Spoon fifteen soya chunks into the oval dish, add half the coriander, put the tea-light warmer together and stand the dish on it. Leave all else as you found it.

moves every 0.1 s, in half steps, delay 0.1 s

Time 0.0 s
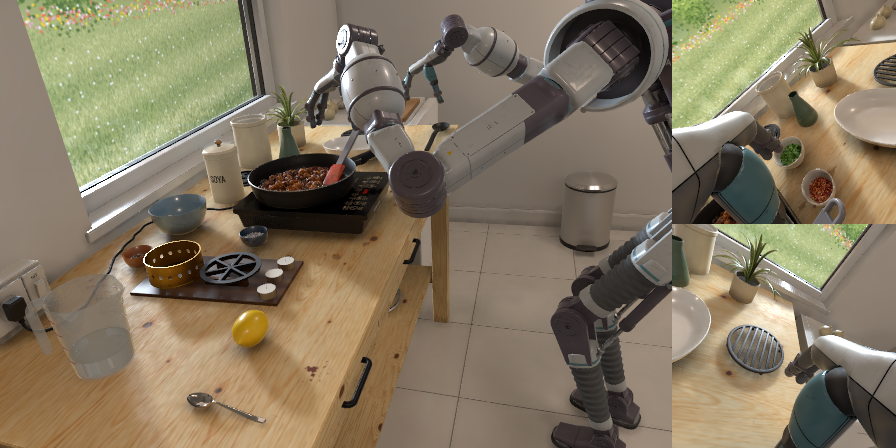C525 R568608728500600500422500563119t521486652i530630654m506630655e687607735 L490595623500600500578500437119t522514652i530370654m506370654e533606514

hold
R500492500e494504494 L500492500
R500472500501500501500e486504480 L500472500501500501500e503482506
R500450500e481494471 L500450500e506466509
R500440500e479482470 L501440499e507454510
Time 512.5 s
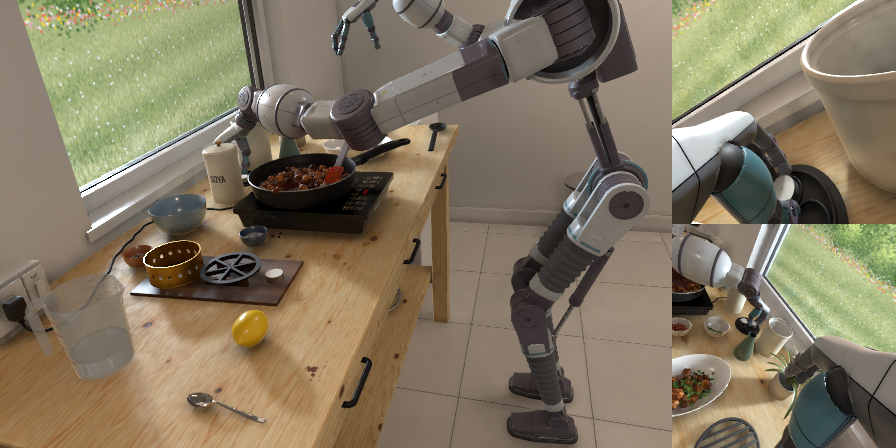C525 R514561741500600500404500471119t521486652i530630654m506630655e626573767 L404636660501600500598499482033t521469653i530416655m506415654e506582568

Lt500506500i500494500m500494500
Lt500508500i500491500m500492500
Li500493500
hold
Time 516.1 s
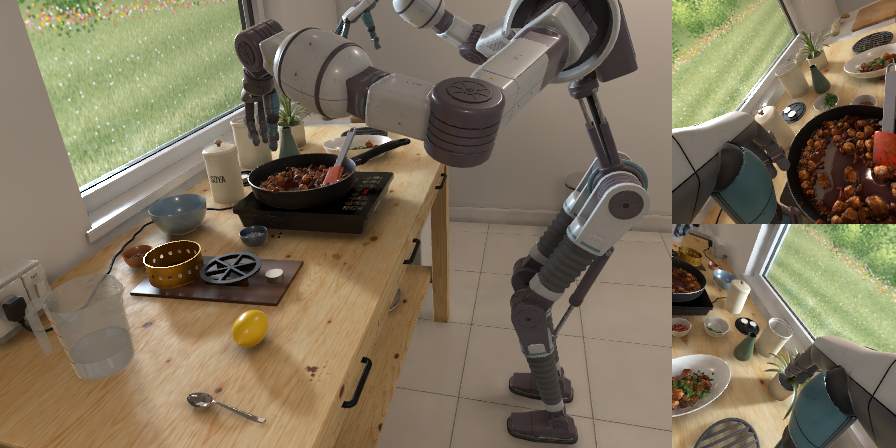C525 R514561741500600500404500471119t521486652i530630654m506630655e627573767 L452583548500600500543500410050t521477653i530407655m506407654e550556457

L519518396500524497500
L511526400499522499500
L506540405499520499500
L501548410499520499500
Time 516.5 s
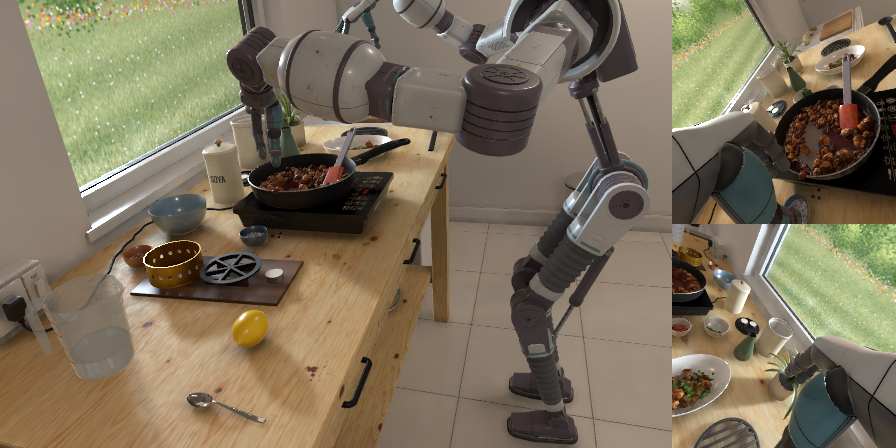C525 R514561741500600500404500471119t521486652i530630654m506630655e627573767 L456587527499600500527500404050t521477653i530407655m506407654e559551451

L496560415499518499500e510494493
L488568422499516499500e501500499
L484578429499514499500e496514504
L480584430499514499500
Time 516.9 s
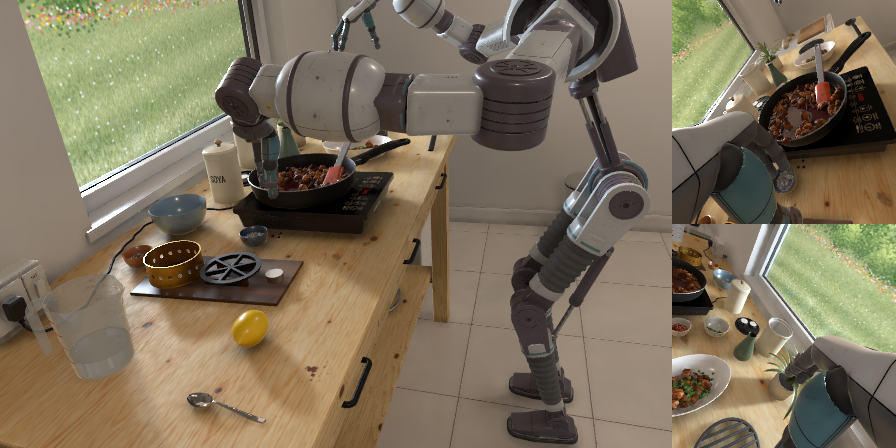C525 R514561741500600500404500471119t521486652i530630654m506630655e626573767 L455600509500600500515500401050t521477653i530407655m506407654e560552450

L478586435499512499500
L480584439500512500500
L484570449499510501500
L486552460497508500500
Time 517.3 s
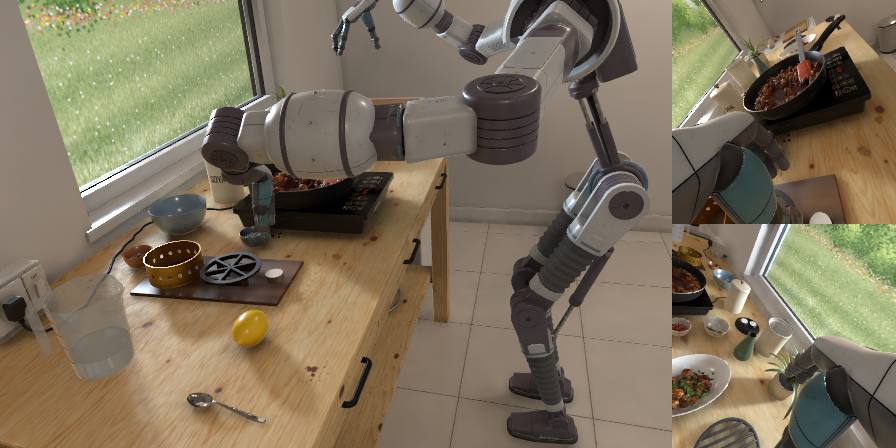C525 R514561741500600500404500471119t521486652i530630654m506630655e626573767 L450618496500600501506501400050t521477653i530407655m506407654e556559453

L493528479
hold
L500500500
hold
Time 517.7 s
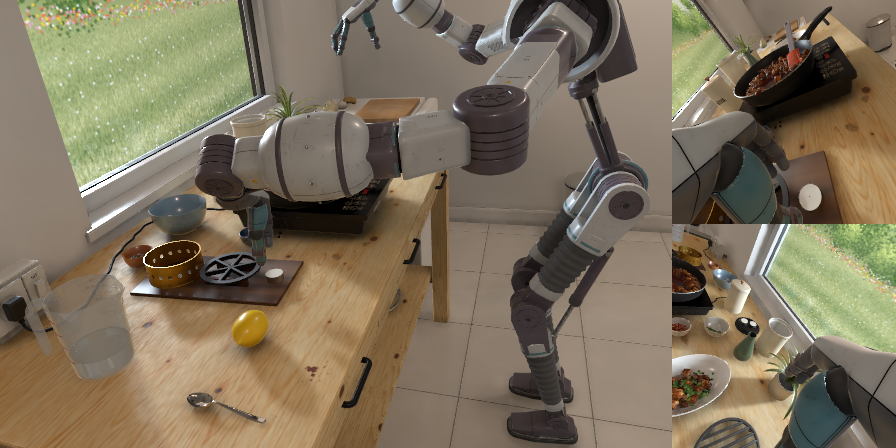C525 R514561741500600500404500471119t521486652i530630654m506630655e626573767 L449623492501600501503501400050t521477653i530407655m506407654e555561454

hold
hold
hold
hold
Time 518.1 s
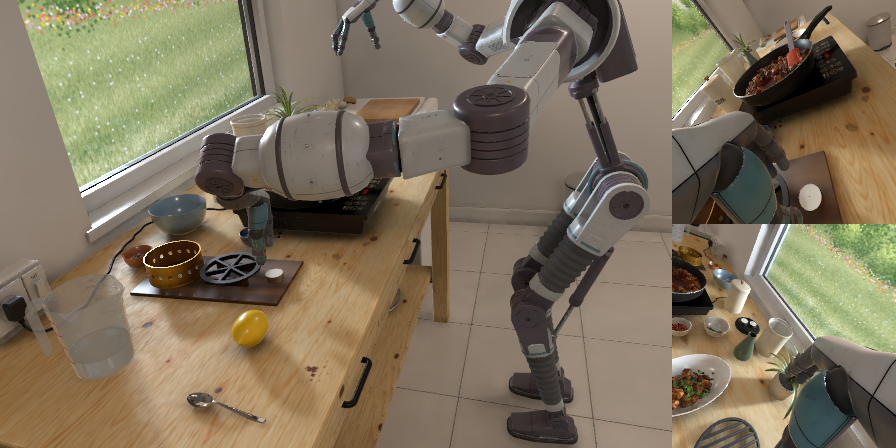C525 R514561741500600500404500471119t521486652i530630654m506630655e626573767 L449623492501600500503500400050t521477653i530407655m506407654e555561454

hold
hold
hold
hold
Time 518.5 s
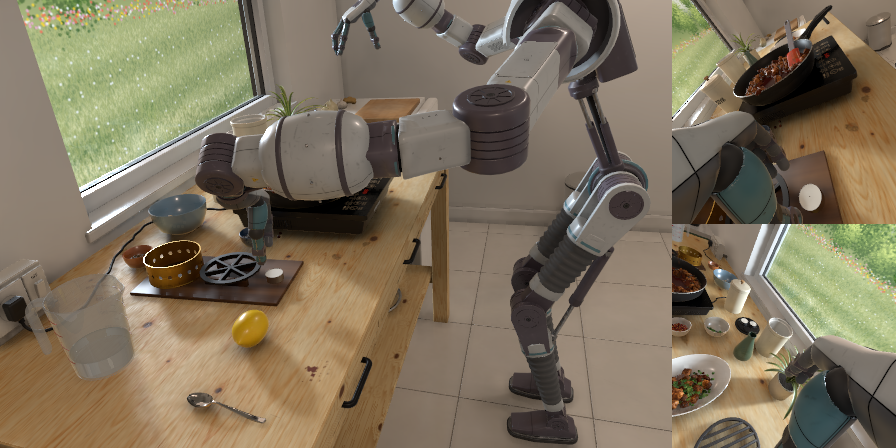C525 R514561741500600500404500471119t521486652i530630654m506630655e626573767 L449623492501600500503500400050t521477653i530407655m506407654e555561454

hold
hold
L500502500500502500500
L507514499500508500500
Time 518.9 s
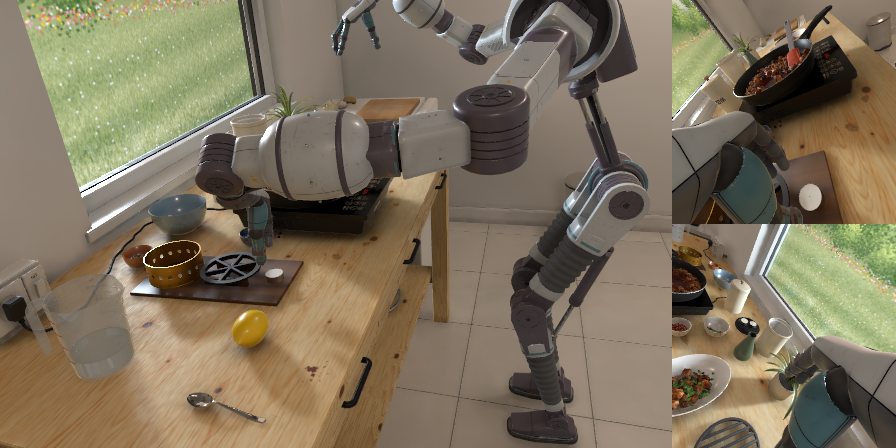C525 R514561741500600500404500471119t521486652i530630654m506630655e626573767 L449623492501600500503500400050t521477653i530407655m506407654e555561454

L516526499500516500500
L520534497500520500500
L521536496500522500500
L517536497500516500500
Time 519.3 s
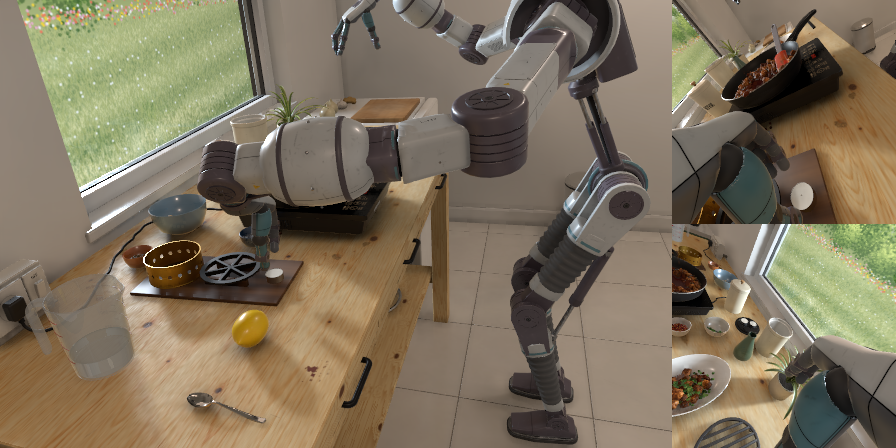C525 R514561741500600500404500471119t521486652i530630654m506630655e626573767 L452628492500600500492500400050t521477653i530407655m506407654e554563455

L510532499500508500500
L503532500
L500530500
L500520500
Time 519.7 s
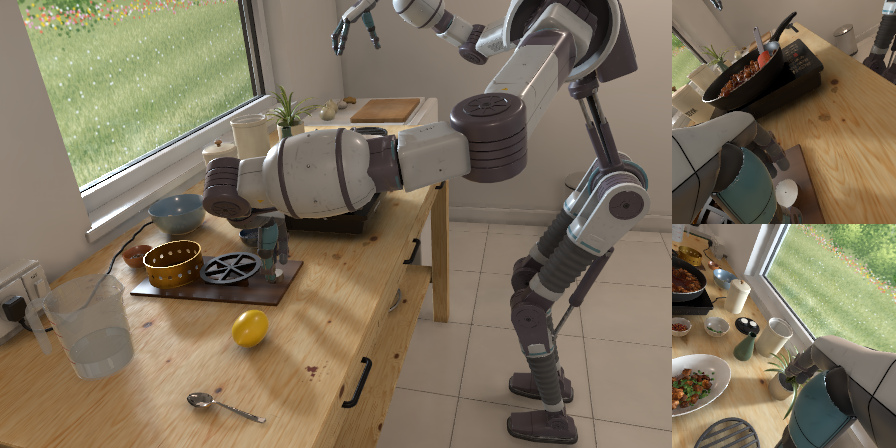C525 R514560741500600500404500471119t521486652i530630654m506630655e626573767 L454635491500600500486500401050t521477653i530407655m506407654e554566456

hold
hold
hold
hold
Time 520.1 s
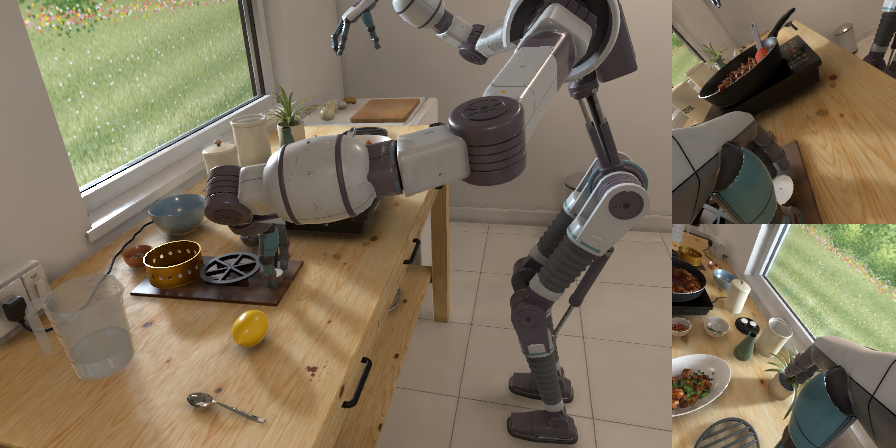C525 R514561741500600500404500471119t521486652i530630654m506630655e626573767 L454637491500600500486500401050t521477653i530407655m506407654e554566456

hold
hold
hold
hold
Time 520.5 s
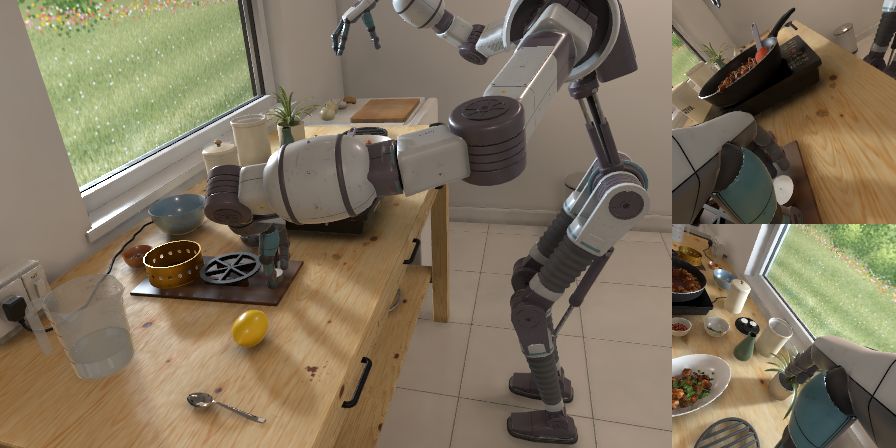C525 R514561741500600500404500471119t521486652i530630654m506630655e626573767 L454637491500600500486500401050t521477653i530407655m506407654e554566456

Lt500498500i500502500m500502500
Lt500495500i500506500m500505500
Lt500495500m500505500
Lt500496500i500506500m500505500
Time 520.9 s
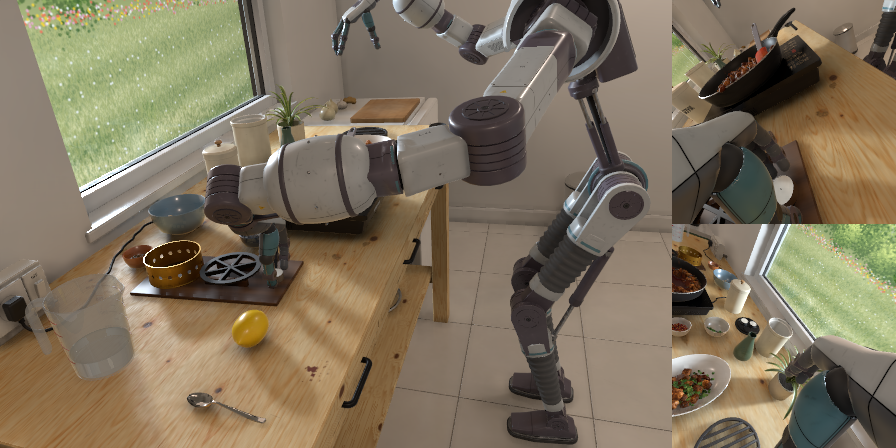C525 R514561741500600500404500471119t521486652i530630654m506630655e626573767 L454637491500600500486500401044t521474653i530410655m506410655e554566456

Lt500496500i500506500m500505500
Li500506500m500505500
Lt500496500i500506500m500505500
Lt500496500i500506500m500505500
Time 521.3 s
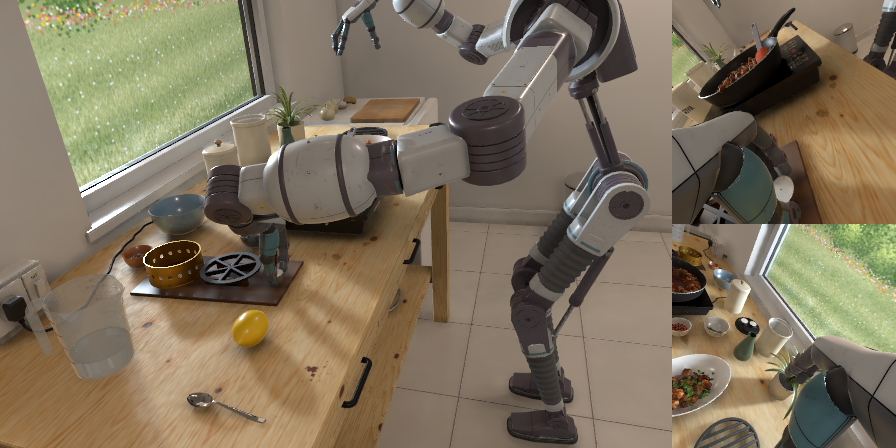C525 R514561741500600500404500471119t521486652i530630654m506630655e626573767 L454637491500600500486500401034t521470653i530417655m506416655e554566456

Lt500499500i500502500m500501500
Lt500495499i500503499m500501499
Lt501490498i499505498m500502499
Lt501488497i499507497m500503498
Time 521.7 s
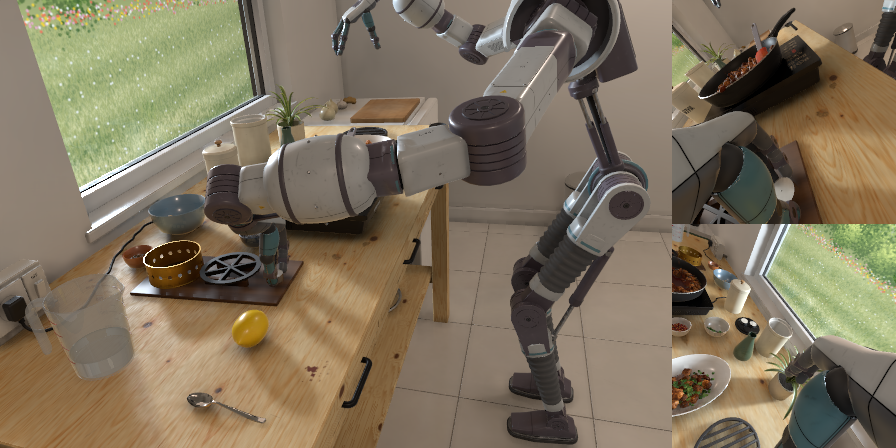C525 R514561741500600500404500471119t521486652i530630654m506630655e626573767 L454637491500600500486500401031t521470653i530419655m506417655e554566456

hold
Lt501488498i500509498m500505499
L500496500
L500478500
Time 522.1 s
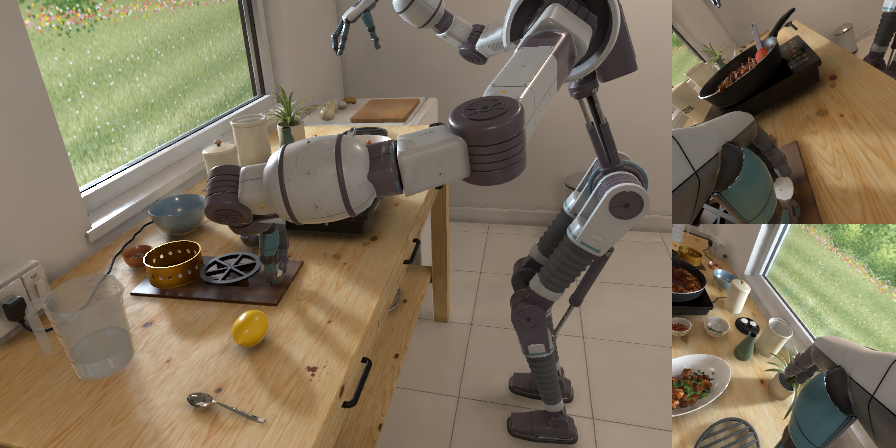C525 R514561741500600500404500471119t521486652i530630654m506630655e626573767 L454637491500600500486500401030t522469653i530420654m505418654e554566456

L500458500
L499452501e500478494
L500458500
L500474500
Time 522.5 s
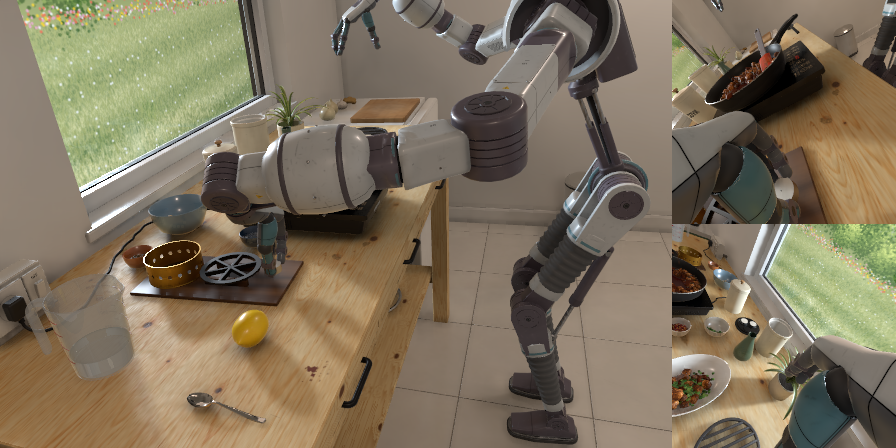C525 R514560741500600500404500471119t521486652i530630654m506630655e626573767 L454629492500600500486500401030t522469653i530420655m505418655e555562455

hold
hold
hold
hold
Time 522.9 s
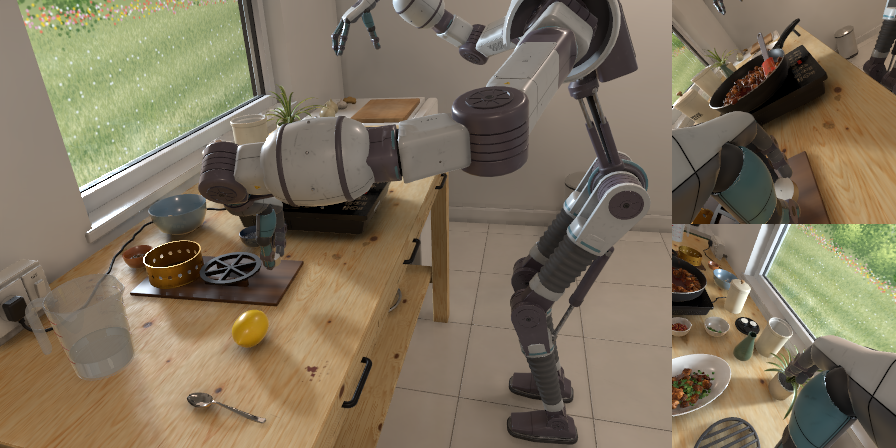C525 R514561741500600500404500471119t521486652i530630654m506630655e626573767 L454627491500600500486500401030t522469653i530420655m505418655e555562455

hold
hold
hold
hold
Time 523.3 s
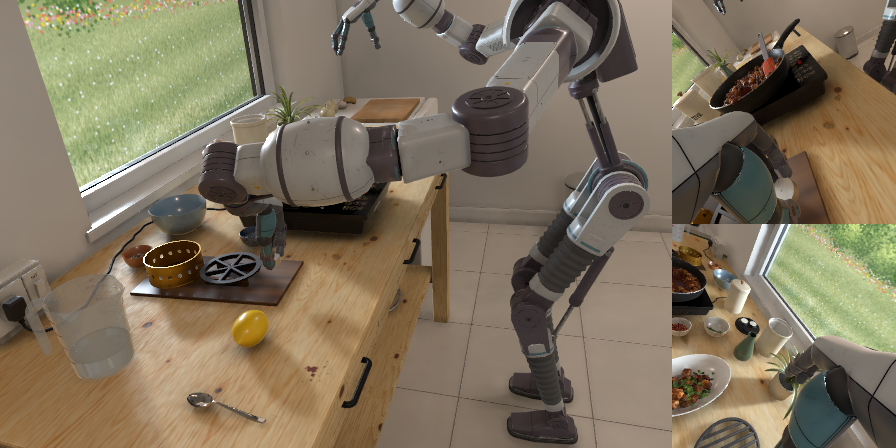C525 R514561741500600500404500471119t521486652i530630654m506630655e626573767 L454627492500600500486500401030t522469653i530420655m505418655e555562455

L501486521500498500500
L505470545500494500500
L507454571500490500500
L510446585500488500500
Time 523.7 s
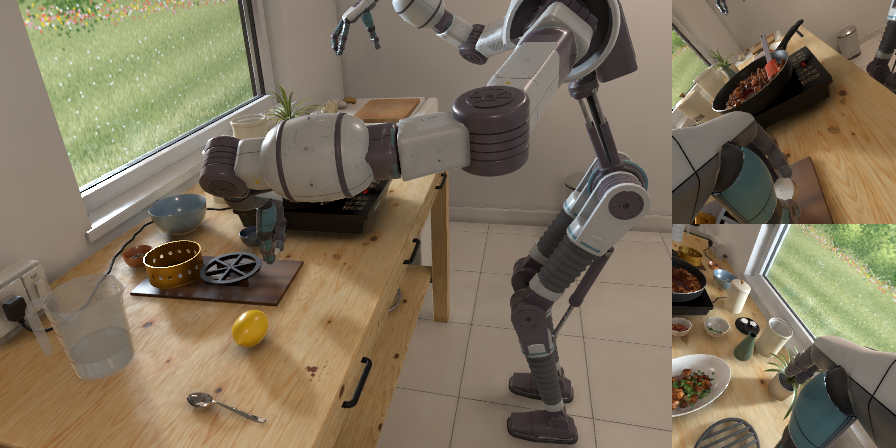C525 R514561741500600500404500471119t521486652i530630654m506630655e626573767 L454623498500600500489500401030t522469653i530420655m505418655e556560454

L510442593500488500500
L510440596500486500500
L510440596503486500500e493488501
L508440595503486500500e490490504
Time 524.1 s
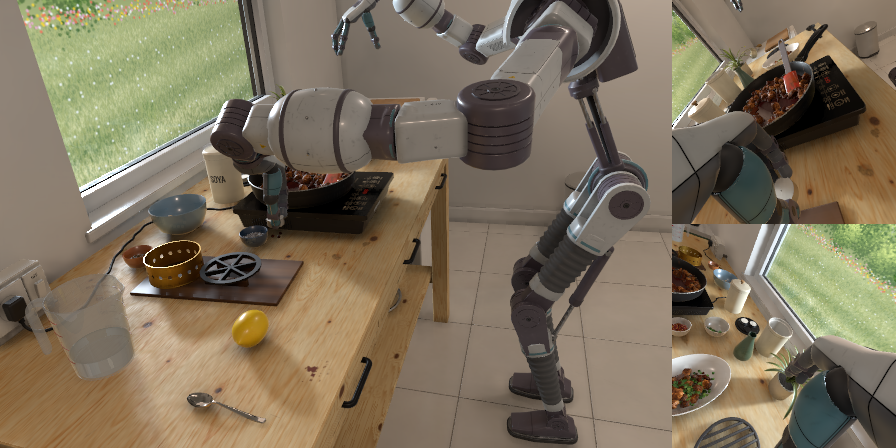C525 R514561741500600500404500471119t521486652i530630654m506630655e626573767 L457611517500600499498499400030t522469653i530420655m505418655e555558453

L507442596503486500500
L506448601503486500500
L501456602501486501500
L497462603501484501500t500487497i500507498
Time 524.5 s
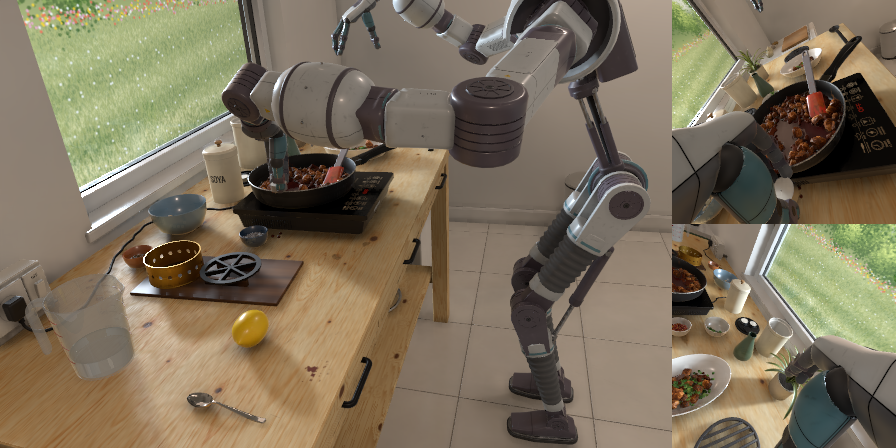C525 R514560741500600500404500471119t521486652i530630654m506630655e626573767 L458600538501600500508500400030t522469653i530420655m505418655e551559457

L491470603501484501500
L487476604501484499500e451520542
L484484607501484499500e447520549
L481490610501484501500e447522554
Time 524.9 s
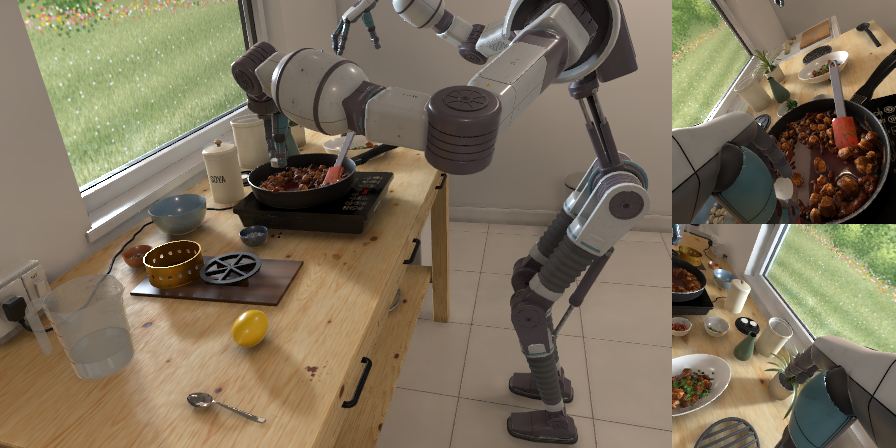C525 R514561741500600500404500471119t521486652i530630654m506630655e626573767 L456593559501600500520499402029t521468653i531421654m505417655e540564466

L479496613500484503500e447524560
L477500611501484501500
L474502611501484501500
L474502611501484501500
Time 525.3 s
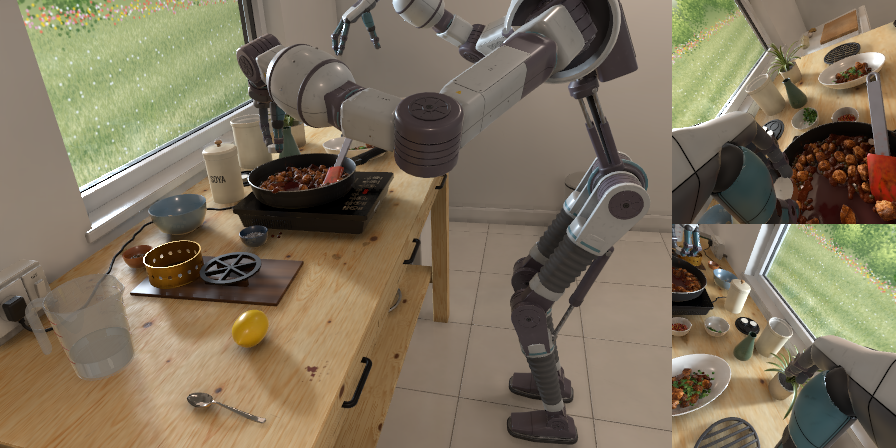C525 R514561741500600500404500471119t521486652i530630654m506630655e626573767 L452593583501600500532499405029t521468653i531421654m505417655e528569480

L473506610500482503500
L472512606500482503500
L469520603500484503500e456514576
L467528599501486501500
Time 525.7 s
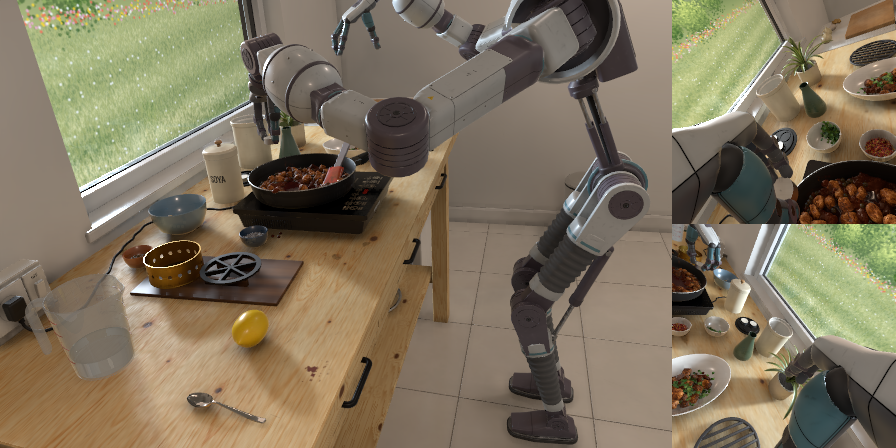C525 R514561741500600500404500471119t521486652i530630654m506630655e626573767 L446594605501600500543499410029t521468653i531421654m505417655e518572497

L462536593501486501500
L458544591500486503500
L456552587500486503500
L455558586500486503500
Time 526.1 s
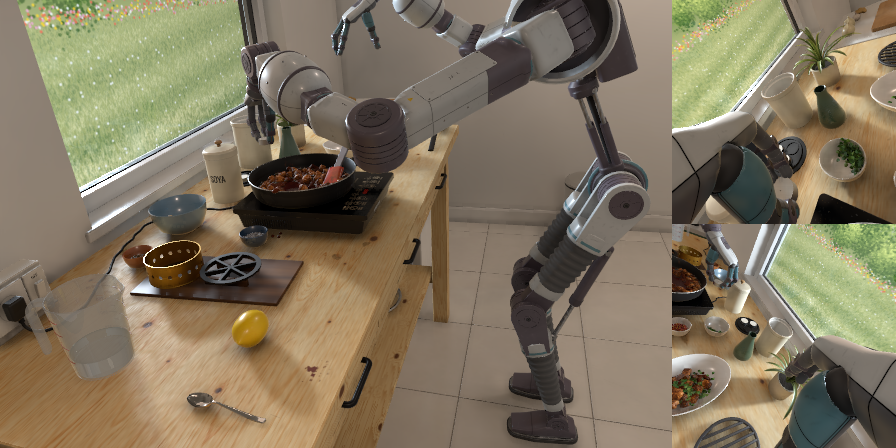C525 R514560741500600500404500471119t521486652i530630654m506630655e626573767 L438601625501600500552499415029t521468653i531421654m505417655e511576514

L454564581500486503500
L452568580500486503500
L451568578500486503500e486516586
L451568578500486503500e489512589
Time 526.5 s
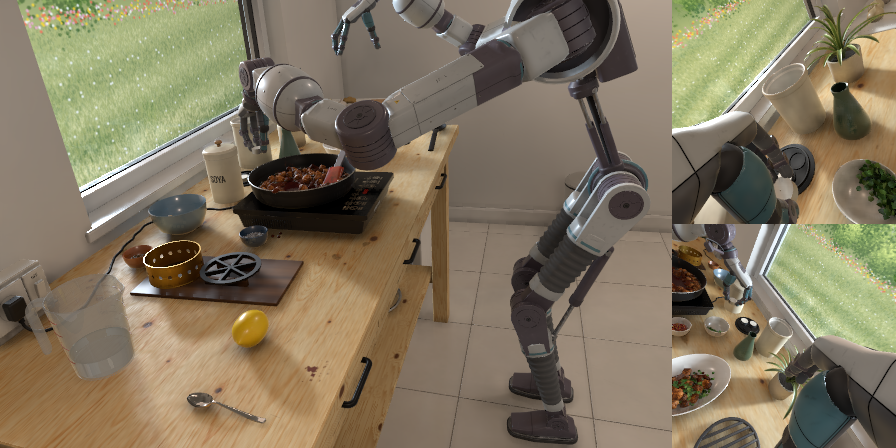C525 R514561741500600500404500471119t521486652i530630654m506630655e626573767 L428614643501600500560499420029t521468653i531421654m505417655e507581533

L451564576500486503500e492512589
L457562570500488503500
L465550556500490503500
L474536539t502488497i499507498
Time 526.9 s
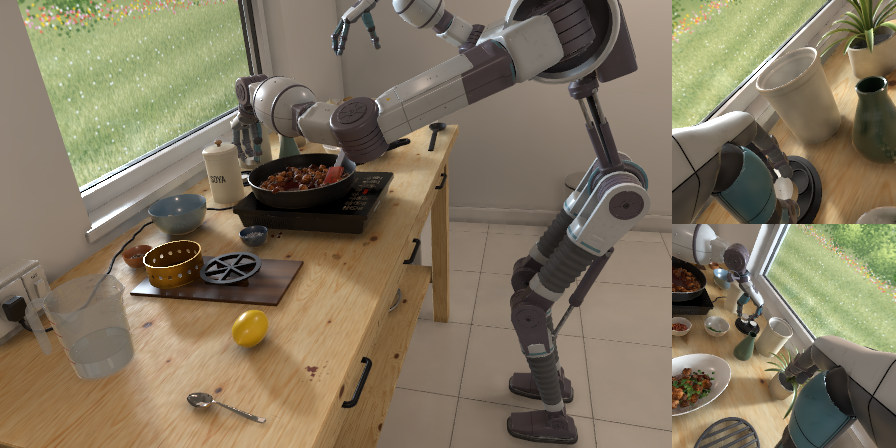C525 R514561741500600500404500471119t521486652i530630654m506630655e626573767 L419627658502600500567499426029t521468653i531421654m505417655e505582551

L487520518500496503500
hold
L499504496t501490498i499506499m501505498
L500504497t501492498i499505499m501504498
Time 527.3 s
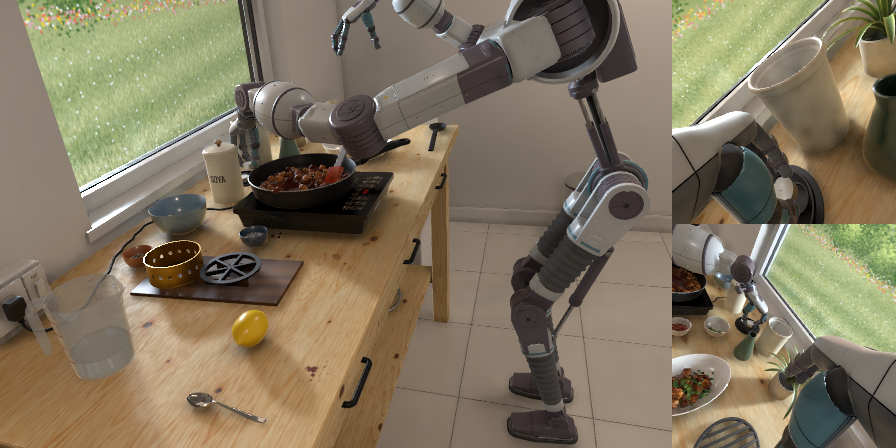C525 R514561741500600500404500471119t521486652i530630654m506630655e626573767 L416630662501600500569499428029t521468653i530421654m505418655e506583555

hold
hold
hold
hold
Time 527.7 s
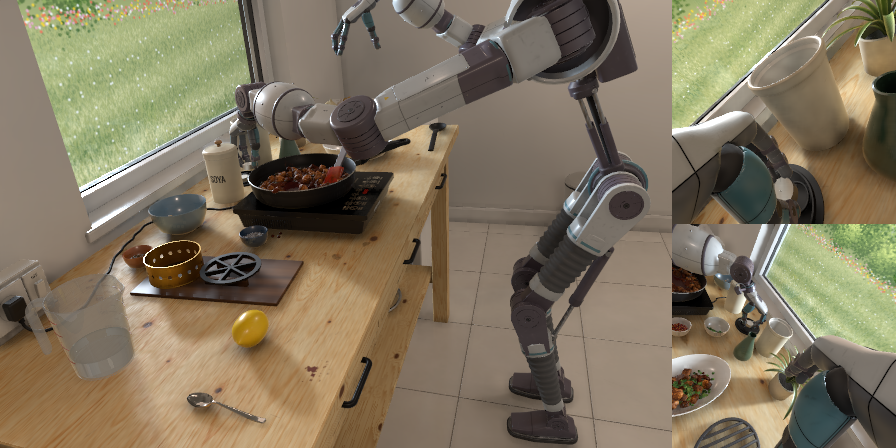C525 R514561741500600500404500471119t521486652i530630654m506630655e626573767 L416630662501600500569500428030t522469653i530420655m506418654e506583555

hold
hold
hold
hold
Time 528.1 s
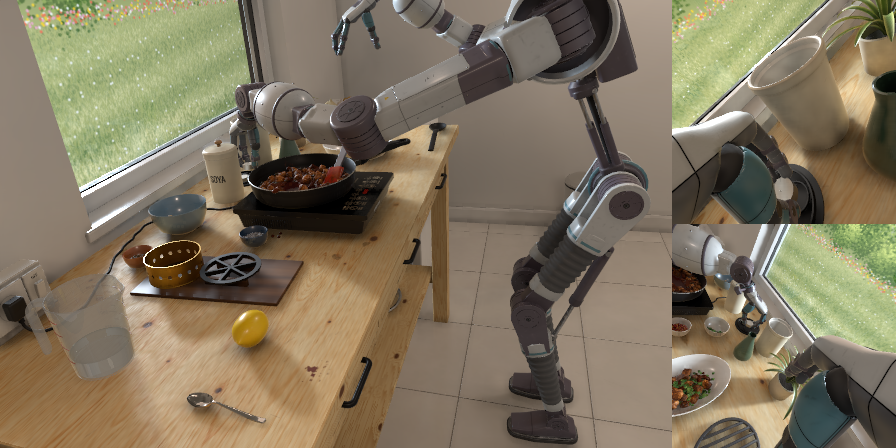C525 R514561741500600500404500471119t521486652i530630654m506630655e626573767 L416630662501600500569500428030t522469653i530420655m506418654e506583555

hold
hold
hold
hold
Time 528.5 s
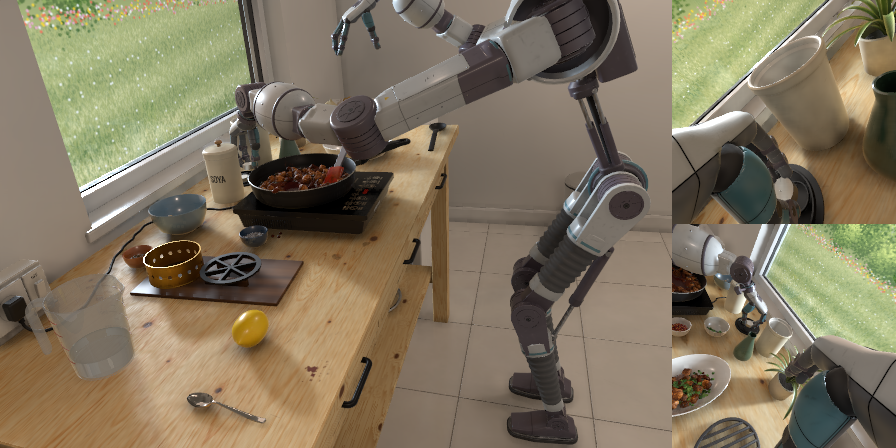C525 R514561741500600500404500471119t521486652i530630654m506630655e626573767 L416630662501600500569500428030t522469653i530420655m506418654e506583555

hold
hold
hold
hold
